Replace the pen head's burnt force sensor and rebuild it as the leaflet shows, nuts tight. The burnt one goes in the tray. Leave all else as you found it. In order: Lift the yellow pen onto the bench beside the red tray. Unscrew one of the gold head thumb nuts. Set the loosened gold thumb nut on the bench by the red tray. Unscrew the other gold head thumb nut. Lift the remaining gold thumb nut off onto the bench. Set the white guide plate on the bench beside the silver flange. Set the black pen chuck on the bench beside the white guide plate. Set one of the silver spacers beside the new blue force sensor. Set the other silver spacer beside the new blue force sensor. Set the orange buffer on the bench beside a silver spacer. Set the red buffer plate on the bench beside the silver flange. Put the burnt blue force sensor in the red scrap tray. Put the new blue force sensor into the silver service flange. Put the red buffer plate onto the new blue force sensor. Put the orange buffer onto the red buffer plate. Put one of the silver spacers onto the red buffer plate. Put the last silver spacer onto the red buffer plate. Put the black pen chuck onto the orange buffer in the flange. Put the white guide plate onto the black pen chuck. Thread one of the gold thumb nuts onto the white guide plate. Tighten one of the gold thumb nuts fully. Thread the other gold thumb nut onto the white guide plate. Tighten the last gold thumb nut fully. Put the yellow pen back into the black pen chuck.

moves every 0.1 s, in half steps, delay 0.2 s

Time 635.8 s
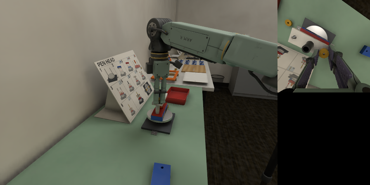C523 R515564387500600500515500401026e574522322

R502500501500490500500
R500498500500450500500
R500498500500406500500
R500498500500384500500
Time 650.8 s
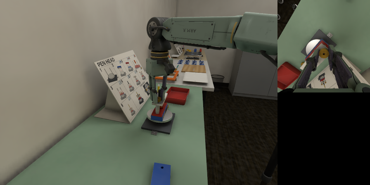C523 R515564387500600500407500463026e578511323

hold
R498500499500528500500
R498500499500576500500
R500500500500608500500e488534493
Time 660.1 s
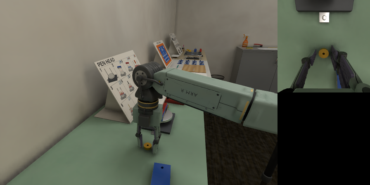C523 R504594356500600500594500467042e581543309

R500478500
R502454507500500500514
R505428516
R510414530e494444515
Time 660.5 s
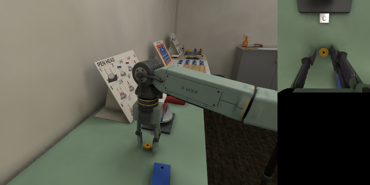C523 R504589356500600500594500467043e580540309

R517414545e496432519
R521420558e492440524
R525426571
R525438573
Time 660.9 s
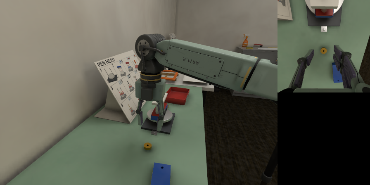C523 R507571365499600500594500467056e579528313

R526438576
R527436577
R529436579
R526450572
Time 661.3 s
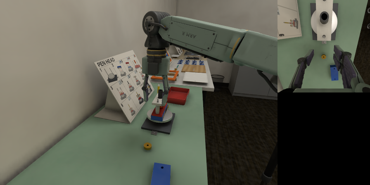C523 R513557382500600500594500467056e576519321

R522468564
R519500552
R512538534
R505564516
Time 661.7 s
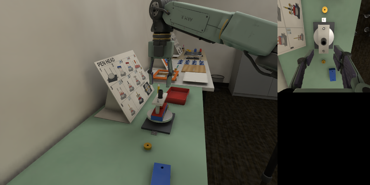C523 R518550396500600500594500467056e572515328

R501574506
R500566500
R500544500
R500524500
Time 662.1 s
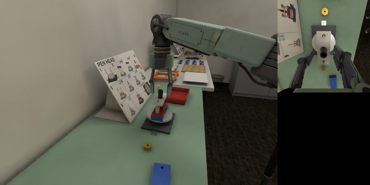C523 R519563398500600500595500467056e571520327

hold
hold
R500498500500500500460
R500500500500500500460
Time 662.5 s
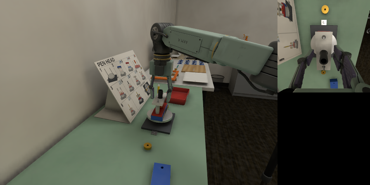C523 R519567398500600500594500467056e571523326

R500500500500500500460
R500500500500500500460
R500500500500500500460
R500500500500500500490
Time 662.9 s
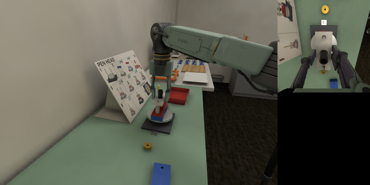C523 R519567398500600500594500467042e571523326

R500500500500500500490
R500500500500500500490
hold
hold
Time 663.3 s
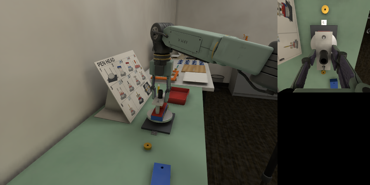C523 R519567398500600500594500467041e571523326

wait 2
R500484500
R500464500
R500434500
R503412502
